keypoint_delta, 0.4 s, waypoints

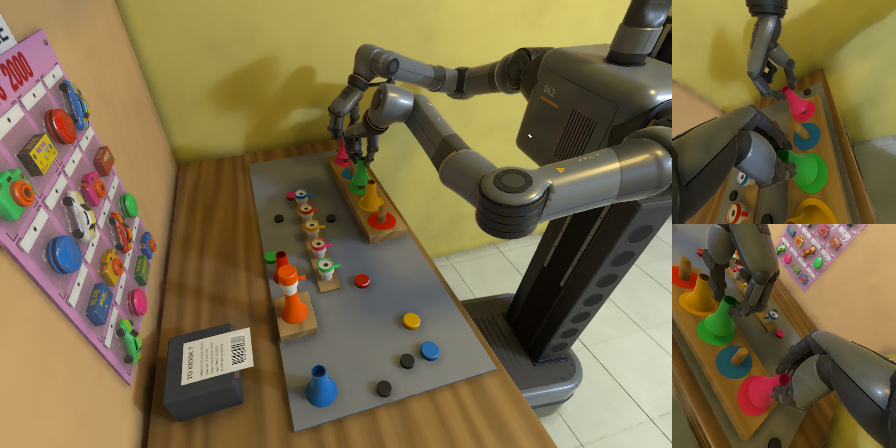R 11 497 997, -4 100 3, -77 -1 -63, 16, tips 17 30 123, 25 62 124, 6 63 124, -14 43 56. L 55 499 849, 0 100 0, 63 0 -77, 17, tips 17 -30 123, 25 -63 125, 6 -63 124, -14 -43 56. Base. Camera 626, -2 65 76, 100 3 0

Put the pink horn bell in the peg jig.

R501527500486500490511500510t501514496i500494498m500493497r500500500 L500528500490499512510500488t502487496i500506498m500507497r500500500 B500500500
